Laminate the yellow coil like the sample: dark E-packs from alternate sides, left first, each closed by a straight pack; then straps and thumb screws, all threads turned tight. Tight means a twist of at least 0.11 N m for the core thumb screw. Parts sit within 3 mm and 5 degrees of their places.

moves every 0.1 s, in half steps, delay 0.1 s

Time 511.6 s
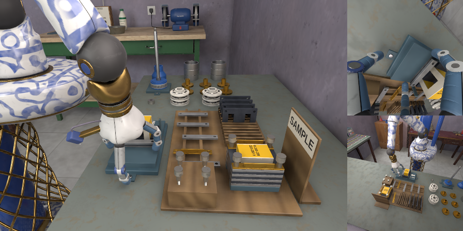C528 R471577354502597526506474596108t500442646i560535647m450529647e428448348

R501498506t500498501i492495501m505497500
Rt500498500i496497500m501499500
Rt500503500i493496500
Rt500503500i497498500
Rt500503500i496498500
Rt500503500i496498500
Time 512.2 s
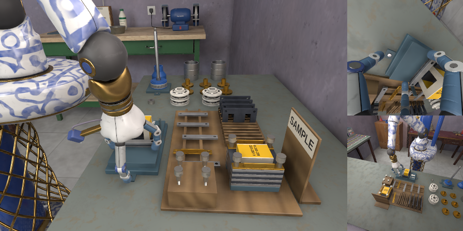C528 R471577355502597525506474596100t500442647i552530647m452528647e428447348

hold
Ri496498500m504497500
R500500504i499499500m499500500
R501500510t500502500i496498500m504498500
R502500513t500500499i500500499m498502500
R500500512t500499500i501500500
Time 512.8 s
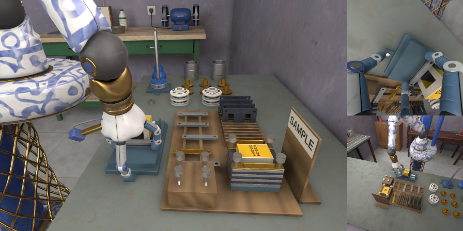C528 R471577357502597525506475596092t500445647i547527647m454526647e428447349

R501500510t500499500i502501500
R500500507
R499500502i500501500
R500500496
R501500491
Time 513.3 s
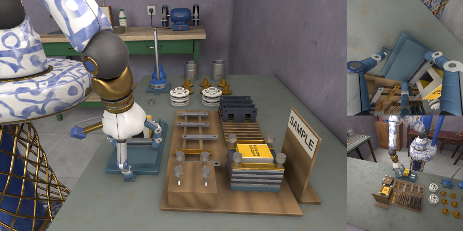C528 R471577358502597526506474596096t500444647i548528647m452527647e429447349

R498500487
R497500489
hold
hold
R500496500t500499500i501500500m499500500
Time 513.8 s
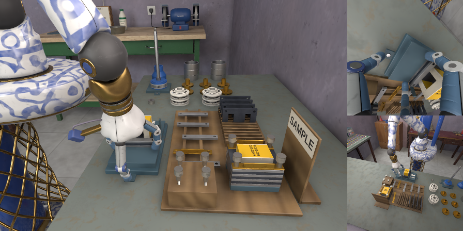C528 R471577356502597526506474596096t500444647i548528647m452528647e428447348

R500484500t500494500i506503500m494503500
R500468500t500488500i511506500m490506500e491476518
R503442502t500489500m490506500
R512426507497500501500
R531436515493500500500
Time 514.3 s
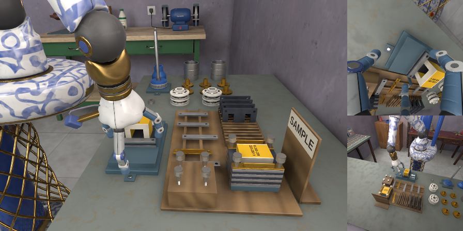C528 R472565356502597524507476597119t500432647i558534647m442534647e425439355

R555456525490500501500
R578474534489500503500
R592488541487500502500
R597494544486500500500
R595496545484500499500
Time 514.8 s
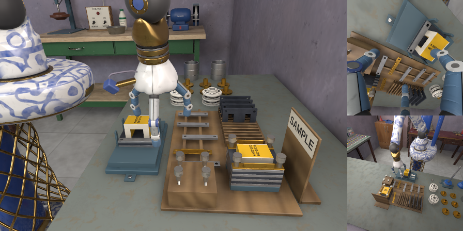C528 R493559365500599513507487599121t500432647i559534647m441534647e437438367

R596496546484502499500
R597496544484502499500
R596494543484500499500
R596494543484500499500
R596496543484500499500
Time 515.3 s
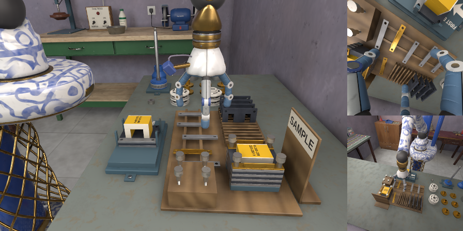C528 R520557377500600498508502600121t500432647i559534647m441534647e454447381

R595498545484500499500
R588500541486502500500
R577502536488500500500
R553504524491500499500
R532506513494500499500
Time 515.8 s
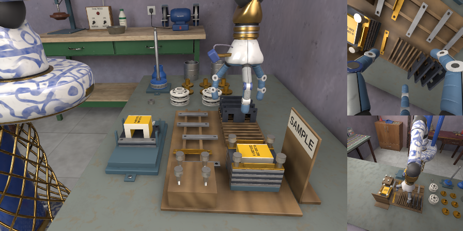C528 R541557386498599487508513599121t500432647i559534647m441534647e466462393

R514504504
R504500500
hold
hold
hold
R499512502493500500500
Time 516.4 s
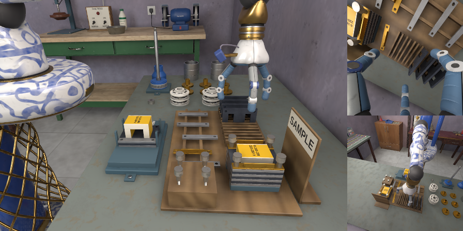C528 R544558387499599485508515599121t500432647i559534647m441534647e469467395

R498524503487500502500
R497532508483500501500
R497536505481500500500
R498532503487500502500
R499522502494500501500t500505500i498499500m501499500
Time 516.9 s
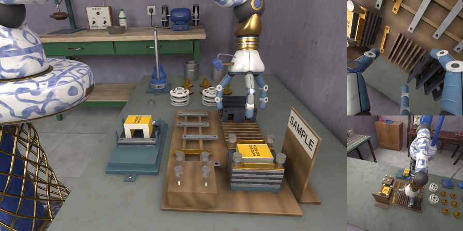C528 R543565388498596472508528596121t500432647i559534647m441534647e470470401

R499512502t500507500i493496500m506496500
R501504503i490495500m509494500
R501502503t500505500i496498500m509495500
R501502503501500498500t500502500i499500500m500501500
R500500504503500499500t500499501i495498501m504499501
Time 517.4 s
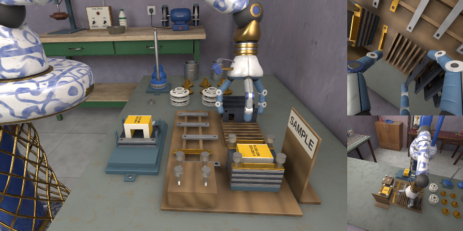C528 R544568389498596471508529595108t500440647i555531646m446530647e471473403

Rt500502501i489495501m509496501
R501500503t500505501i486493501m513494501
hold
hold
R500500500
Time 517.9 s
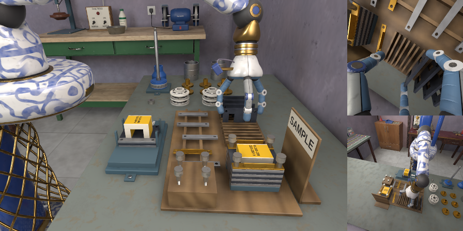C528 R544568389498596472508528596102t500444648i553527647m446528647e471473403

hold
hold
Rm512497500
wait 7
R500494500
R500488500
R497476501
R496462500
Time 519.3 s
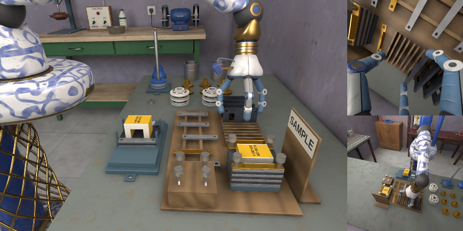C528 R544566389498596472508528596101t500444648i553527647m446527647e471471403

R489444498
R483430494503500499500
R472426488504500500500
R462430481506498501500
R446448473509498501500
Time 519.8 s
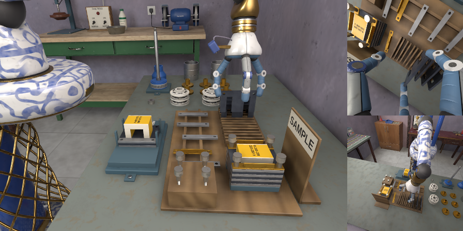C528 R540552388498596473508527596101t500444648i553527647m446527647e466460401

R434466466512498500500
R423484461514498500500
R416496457517498499500
R413500455519498500500
R411502454518496502500
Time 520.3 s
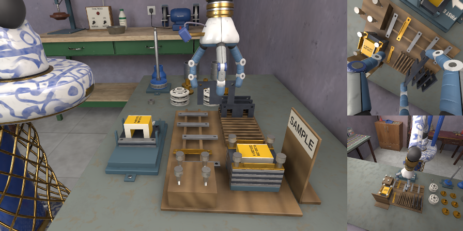C528 R521544379500599484506515599101t500444648i553526647m446527647e451441391

R412502457518496502500
R412502457519498500500
R413502455519498500500
R414502456518496502500
R416504457518496502500
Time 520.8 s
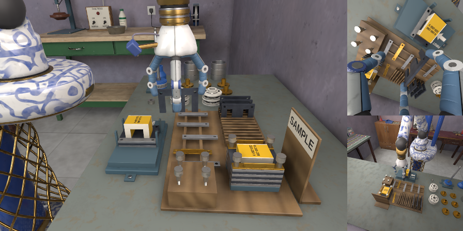C528 R494546366501600503502497600101t500444648i553526647m446527647e431430377

R418508458516496501500
R426522463513498501500
R439534469511498502500
R455546477509498501500
R473548486
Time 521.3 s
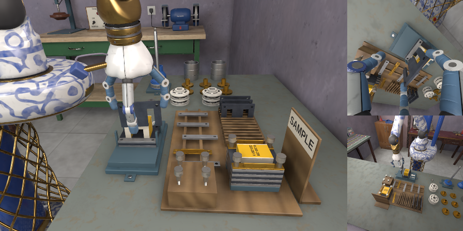C528 R475551357500599515499485599101t500444648i553526647m446527647e423429368

R485538493502500501500
R494524499
R498512499
hold
hold
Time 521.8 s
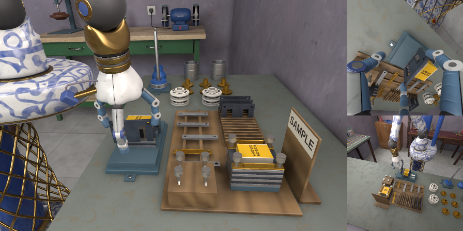C528 R471560355500599517499483599101t500444648i553526647m446526647e425433363

hold
hold
hold
hold
hold
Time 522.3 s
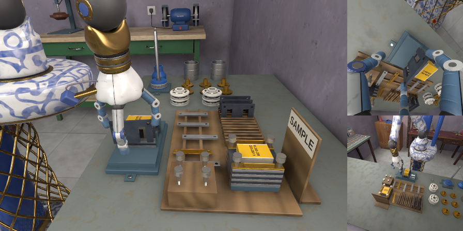C528 R471560355500599517499483599101t500444648i553526647m446526647e425433363

hold
hold
hold
hold
hold
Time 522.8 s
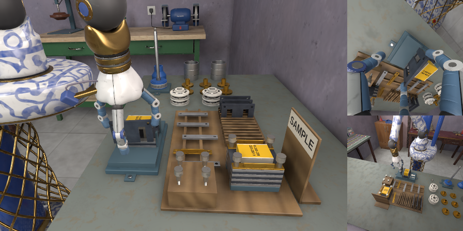C528 R471560355500599517499483599101t500444648i553526647m446526647e425433363

hold
hold
hold
hold
hold
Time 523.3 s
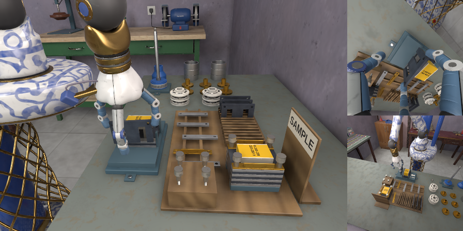C528 R471560355500599517499483599101t500444648i553526647m446526647e425433363

hold
hold
hold
hold
hold
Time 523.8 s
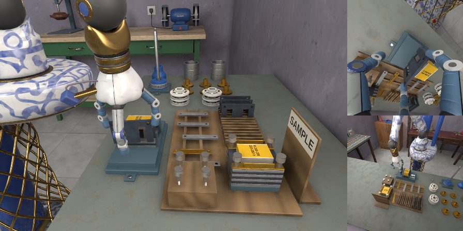C528 R471560355500599517499483599101t500444648i553526647m446526647e425433363

hold
hold
hold
hold
hold
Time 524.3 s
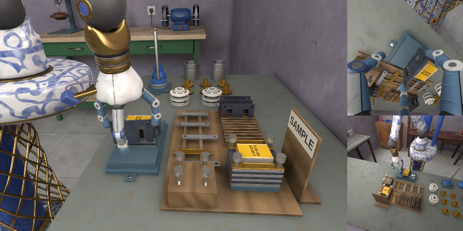C528 R471560355500599517499483599101t500444648i553526647m446526647e425433363

hold
hold
hold
R499500506
R500500512
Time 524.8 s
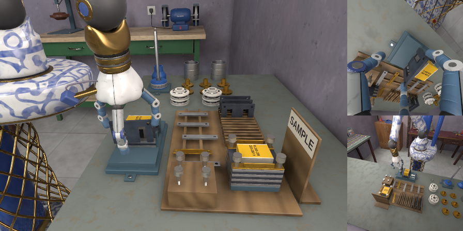C528 R471560355500599517499483599101t500444648i553526647m446526647e425433363

R500500514500502500500
R502502513
R502502508
R504500505
R502498508502506501500
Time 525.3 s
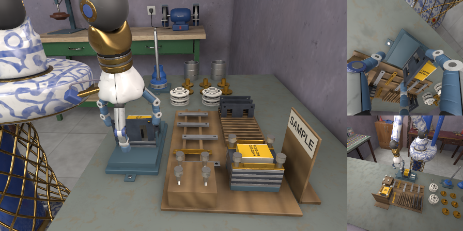C528 R472561358500599517500483599101t500444648i553526647m446526647e426433364

R499498513502510501500
R496500514500512500500
R496502514500510500500
R497504508
R500506500
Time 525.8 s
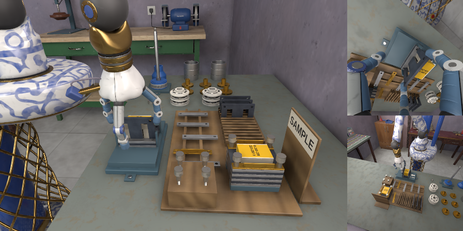C528 R471561362501599517508483598101t500444648i553526647m446526647e426432366

R500504493
R498502487
R498504485
R499504483
R499502490
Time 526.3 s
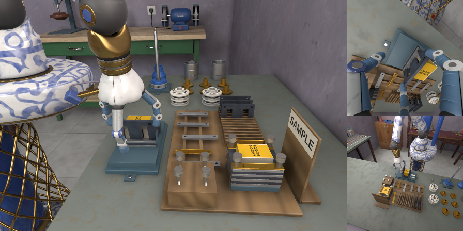C528 R471562359501599517508483598101t500444648i553526647m446526647e426434363

hold
R500500500
hold
hold
hold
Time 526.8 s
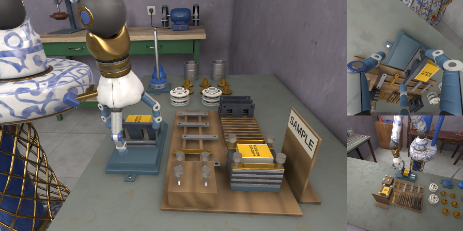C528 R471562358501599517508483598101t500444648i553526647m446526647e426434363

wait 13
R498506492
R498512480
R497524470
R498534466i488498500
R499540471
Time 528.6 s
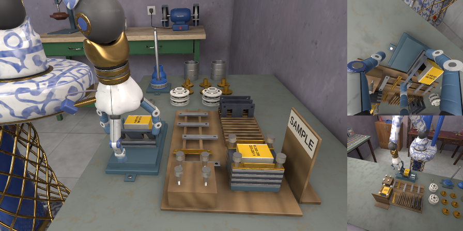C528 R471565354501598517508483598101t500444648i553526647m446526647e427436360

R498540480
R500530493499502497500
R501518503
R501508510
R500502514
